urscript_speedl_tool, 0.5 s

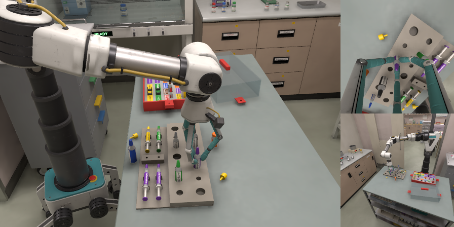R 53 574 609, 0 100 0, -100 0 -4, 13, tips 0 -14 199, 10 6 199, -11 6 199. Base. Camera 629, -2 57 82, 100 4 0

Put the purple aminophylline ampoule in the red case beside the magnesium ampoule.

speedl(in_tool([-0.001, -0.001, -0.131, 0.00, 0.00, 0.00]), a=5)
rq_move(255)
set_thumb([0.000, 0.000, 0.000])
set_index([0.000, 0.000, 0.000])
set_middle([0.000, 0.000, 0.000])
set_base([0.000, 0.000, 0.000])
